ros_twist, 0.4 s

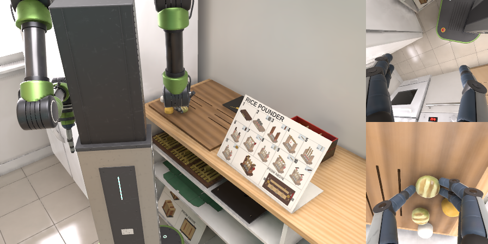R 471 -272 39, 4 -4 -100, -73 68 -5, 45, tips 0 -31 146, 12 31 147, -12 31 147. L 145 224 123, 25 1 -97, -97 -5 -25, 126, tips 0 75 145, 12 -74 147, -12 -74 147. Base. Camera -1080 -183 987, 83 -5 -56, -7 -100 -2

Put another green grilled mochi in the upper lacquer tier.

right_twist: {linear: {x: 0.000, y: 0.000, z: 0.000}, angular: {x: 0.00, y: 0.00, z: 0.00}}
right_gripper: {position: 0.026}
right_thumb: {thumb_x: 0.000, thumb_y: 0.014, thumb_z: -0.004}
right_index: {index_x: 0.000, index_y: -0.007, index_z: -0.002}
right_middle: {middle_x: 0.000, middle_y: -0.010, middle_z: -0.002}
left_twist: {linear: {x: 0.000, y: 0.000, z: 0.000}, angular: {x: 0.00, y: 0.00, z: 0.00}}
left_gripper: {position: 0.126}
left_thumb: {thumb_x: 0.000, thumb_y: 0.000, thumb_z: 0.000}
left_index: {index_x: 0.000, index_y: 0.000, index_z: 0.000}
left_middle: {middle_x: 0.000, middle_y: 0.000, middle_z: 0.000}
cmd_vel: {linear: {x: 0.000, y: 0.000}, angular: {z: 0.000}}
